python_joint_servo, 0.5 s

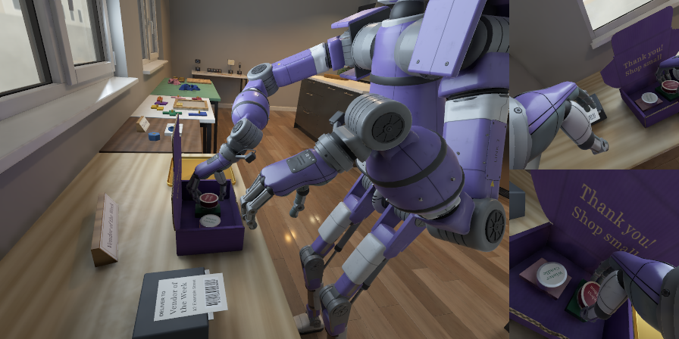R joints 81 26 -103 92 23 -63 92, 499 -43 59, 0 0 -100, 100 0 0, 54, tips 15 8 124, 21 76 125, 4 77 125, -12 70 122. L joints 14 22 12 133 32 -91 14, 400 244 207, 5 -18 -98, -100 -1 -4, 67, tips 15 -5 124, 21 -87 126, 4 -88 125, -12 -89 122. Torso joints 496. Camera 535 592 461, -23 -87 -43, -97 21 10
right.servo_j([1.411, 0.456, -1.799, 1.613, 0.402, -1.099, 1.602])
right.gripper.move(0.054)
right.move_thumb(0.015, 0.008, 0.124)
right.move_index(0.021, 0.076, 0.125)
right.move_middle(0.004, 0.077, 0.125)
right.move_ring(-0.012, 0.070, 0.122)
left.servo_j([0.250, 0.387, 0.205, 2.327, 0.556, -1.580, 0.247])
left.gripper.move(0.067)
left.move_thumb(0.015, -0.005, 0.124)
left.move_index(0.021, -0.087, 0.126)
left.move_middle(0.004, -0.088, 0.125)
left.move_ring(-0.012, -0.089, 0.122)
torso.move(0.496)

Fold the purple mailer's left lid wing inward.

right.servo_j([1.482, 0.437, -1.756, 1.719, 0.483, -1.201, 1.608])
right.gripper.move(0.096)
right.move_thumb(0.015, -0.013, 0.122)
right.move_index(0.021, 0.104, 0.125)
right.move_middle(0.004, 0.104, 0.125)
right.move_ring(-0.012, 0.101, 0.121)
left.servo_j([0.461, 0.257, 0.144, 1.906, 0.630, -1.296, 0.197])
left.gripper.move(0.032)
left.move_thumb(0.015, -0.024, 0.124)
left.move_index(0.021, -0.070, 0.126)
left.move_middle(0.004, -0.071, 0.125)
left.move_ring(-0.012, -0.072, 0.122)
